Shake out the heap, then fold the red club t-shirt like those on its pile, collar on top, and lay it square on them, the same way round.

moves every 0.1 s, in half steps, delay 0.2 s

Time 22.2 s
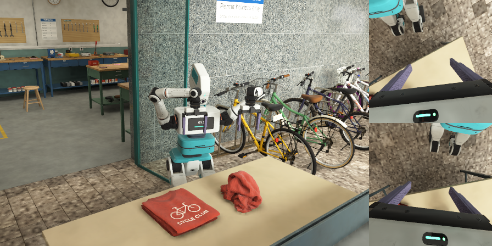C518 R518672743500600500596500528128e453618778 L611675776500600500596500528128e638625844

hold
B504500499
B515500495
B530500491
B543499487
B552499484
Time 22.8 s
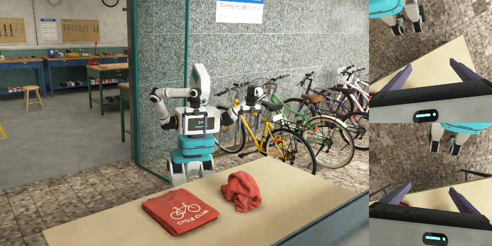C518 R518672739500600500596500527128e453618776 L611674772500600499596500527128e638625841

B556499482
B557499482
B554499483
B547500485
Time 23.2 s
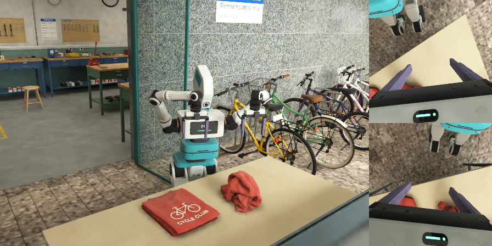C518 R518672716500600500597500522128e455618759 L613675744500600500597500523128e643625814

B537500489
B523500493
B509500498
B502500508
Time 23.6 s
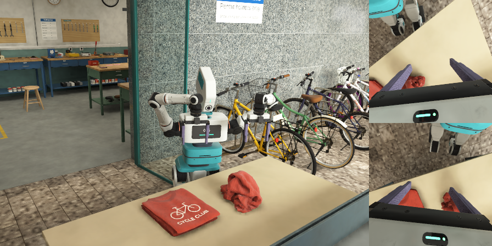C518 R518672698500600500598500518128e457618741 L614675721500600500598500519128e647625788

B503500522
B507500537
R504502497 L502502500 B511500550
L502500502 B514501561
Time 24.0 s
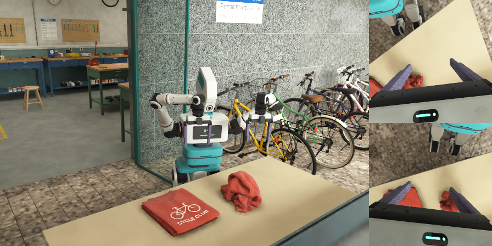C518 R523672696500600500597500522128e459618736 L617675723500600500597500523128e648625788

B515501567
B515501569
B515501567
B514500562
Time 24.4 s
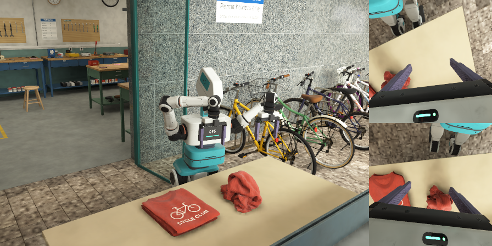C518 R546672690500600500591500541128e474618719 L634675735500600500591500541128e651625804

B512500553
B509500541
B505501527
B502501511
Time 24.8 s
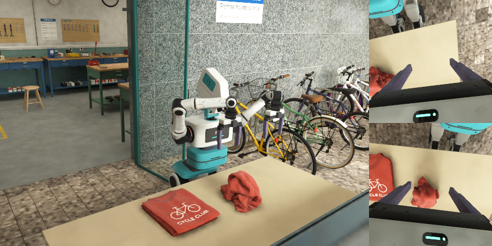C518 R566672688500600500583500555128e494618704 L645675748500600500583500555128e651626820

R496498501 L498500498
R496500499
hold
hold
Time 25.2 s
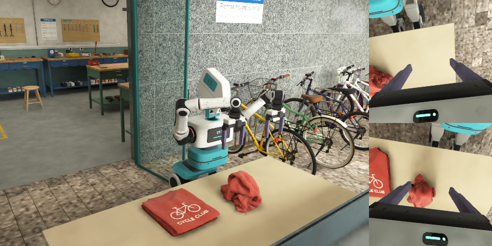C518 R572672689500600500581500559128e499618700 L648675752500600500581500559128e650625825

R503500494500508498500
R504500485500518498500
R505500477499528496500
R508502471499534496500
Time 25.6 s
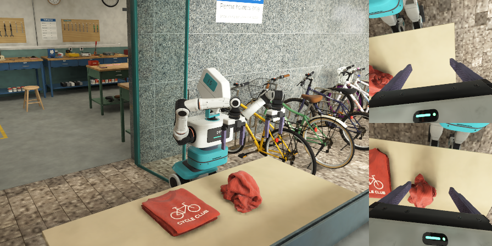C518 R572672688501600500583499555128e499618700 L648675751500600500581500559128e650625824

R508502469499536494500e500510486
R508502471499534494500
R508502469499534494500
R508504469497536494500
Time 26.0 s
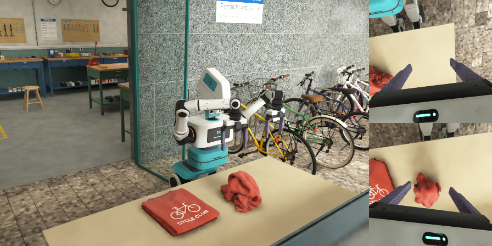C518 R574672681504600499594496533128e499619699 L648675751500600500581500559128e650625824

R508504471497536494500
R508504471499536494500e502512488
R508506471499536496500
R508506469499536496500
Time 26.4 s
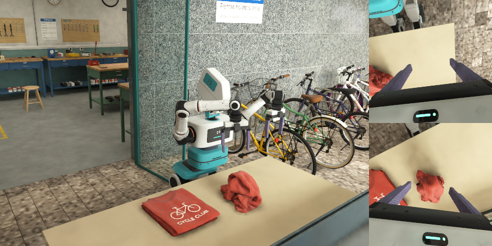C518 R575673675508600496600492506128e499620698 L648675751500600500581500559128e650625824

R508504471499534494500e503506492
R508506471497534494500e500512486
R508506469497536494500
R508508471499536494500
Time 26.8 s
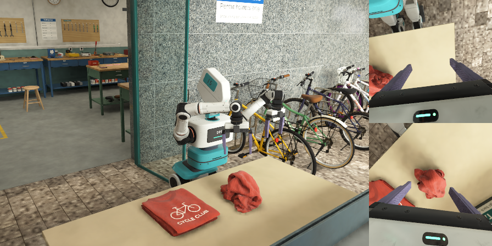C518 R577674668510599494597489478128e500622696 L648675751500600500581500559128e650625824

R508506471499534494500e507508493
R508506471499534494500e507512489
R508508471499536494500e507508491
R508508471499536494500
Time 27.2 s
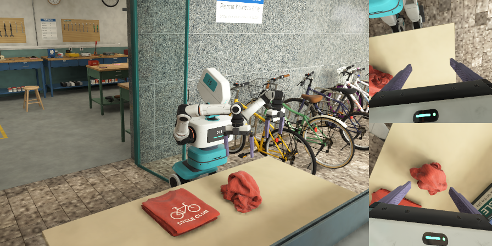C518 R579676661512599490587485453128e502624694 L648675751500600500581500559128e650625824

R508506471497536496500
R506508469497536496500
R508508471499534494500e507514489
R508508471501534492500
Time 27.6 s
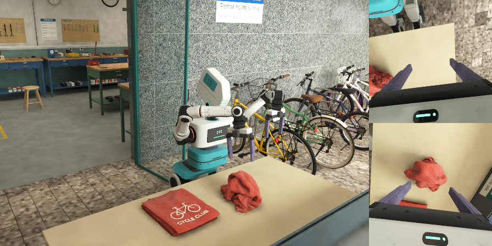C518 R581678655512598486570481431128e504625693 L648675751500600500581500559128e650625824

R508508471501534490500
R508508473501534490500
R508510473502534488500e502512488
R510512472502532488500e500520484
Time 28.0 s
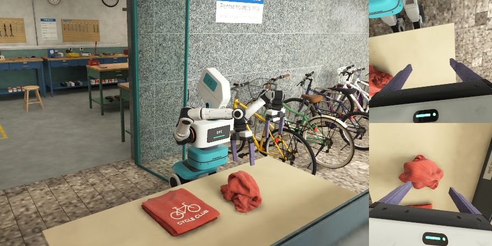C518 R582679649514598483551479416128e506627691 L648675751500600500581500559128e650625824

R510512472502532488500
R508510473502534488500
R508512471502534488500
R508514471504534487500
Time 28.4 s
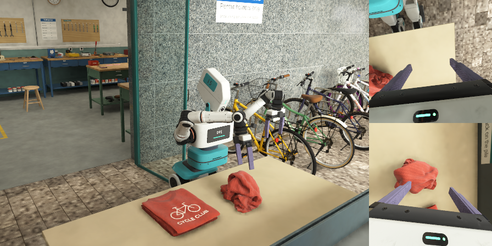C518 R585682642518596481522477405128e506630688 L648675751500600500581500559128e650626824

R508514473505534489500
R510514472503534490500e502518488
R510516472502534488500
R508518471502534488500
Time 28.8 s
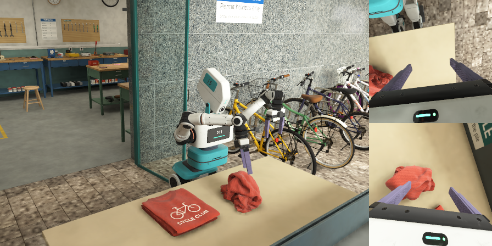C518 R586685636521595478494479402128e507632687 L648675751500600500581500559128e650625824

R508516471502532488500
R510516472502532488500
R508518473503534490500
R508518473503534490500
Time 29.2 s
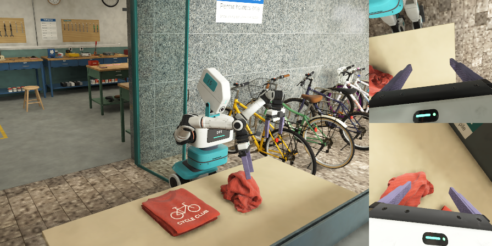C518 R589689630524594475467483407128e508635685 L648675751500600500581500559128e650625824

R508518473502534488500e505518489
R508518473502534488500
R508518471502534488500
R508518473503532490500
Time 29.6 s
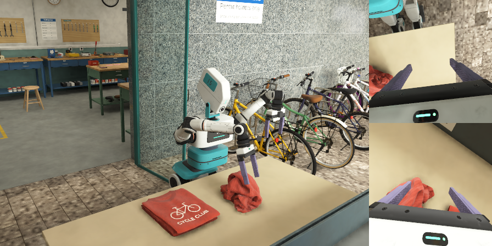C518 R590693623525592470443489419128e510638683 L648675751500600500581500559128e650625824

R505516479501524492500
R504510487499516494500
R501504494499510496500
hold
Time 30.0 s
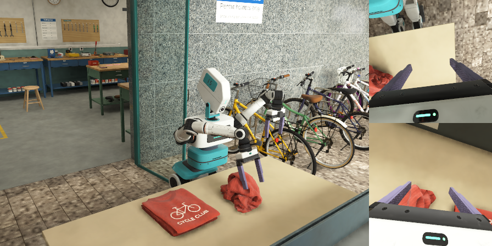C518 R592696618525591467427495432128e513641682 L648675751500600500581500559128e650625824

hold
R500500500
R500500500502500500460
R494502501504506499460
R488502502506514499460
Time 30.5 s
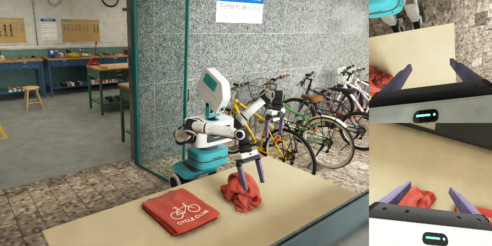C518 R592697618525591466424496435128e513641682 L648675751500600500581500559128e650625824

R482500504510522499500e499510494
R478502505514528498460
R476506505516532500460
R479504507516532500500
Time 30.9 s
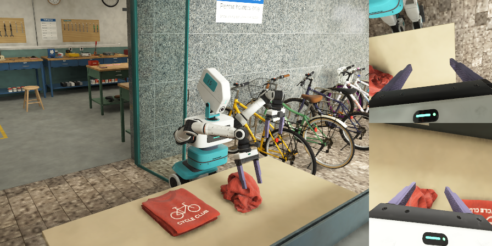C518 R589697618521592468416501445088e513642682 L648675752500600500581500559128e650625824

R483504508514530498500
R483506508514530498500
R483508506516530500500
R487508506516530500500
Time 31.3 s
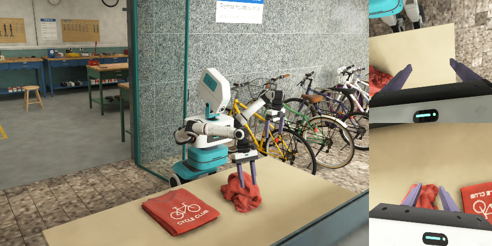C518 R585698620516595474407506465059e514643682 L648675751500600500581500559128e650625824

R489508508514530498500
R487510510514532498500
R489510508516532498500
R491512507516530498500
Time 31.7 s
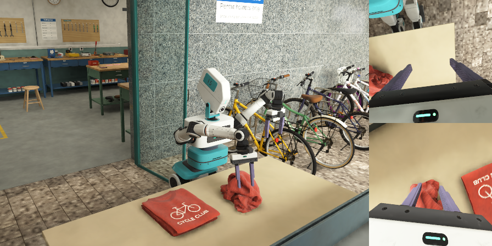C518 R582700621512598483401511491059e517644681 L648675751500600500581500559128e650625824

R493512507514530500500
R493512507514530500500
R495514509514530498500
R495516507516530498500
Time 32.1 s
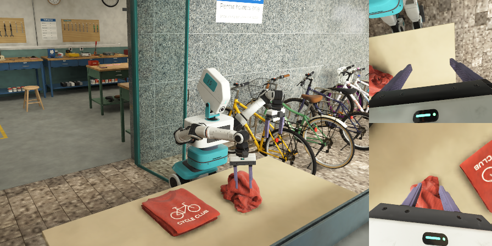C518 R580702623510599492402511517059e520647681 L648675751500600500581500559128e650626824

R497516506516530498500
R499516506514532498500
R499516506514532498500
R499518504514530498500
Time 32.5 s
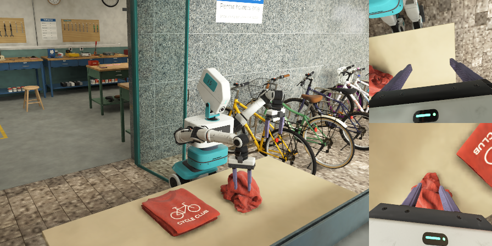C518 R579706625511599501409509540059e523651680 L648675751500600500581500559128e650626824

R499520504514528500500
R501526504512524500500
R505542505508514499500
R509558507
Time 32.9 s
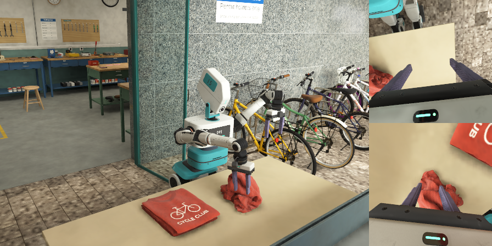C518 R579710626513599509421505561058e526656680 L648675751500600500581500559128e650626824

R509566507
R509564507
R507548505
R504532501
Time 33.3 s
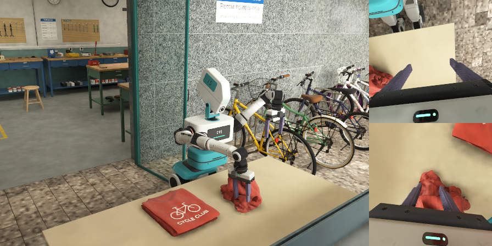C518 R580721627513598511423503564058e523659677 L648675751500600500581500559128e650626824

R502516502
hold
hold
hold
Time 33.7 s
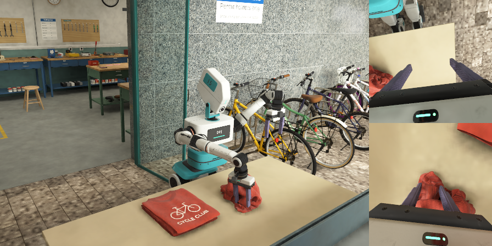C518 R581729628513598511423503564058e522662676 L648675751500600500581500559128e650626824

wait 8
R500502500
R500510500
R502516502
R502512502
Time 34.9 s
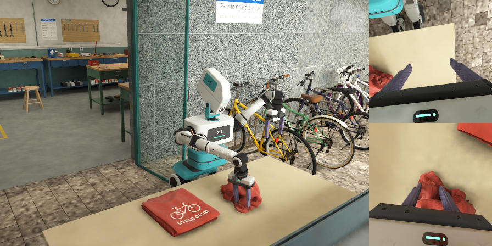C518 R581729628514598511423504564058e521662676 L648675751500600500581500559128e650626824

hold
hold
R500500500500500500497
hold
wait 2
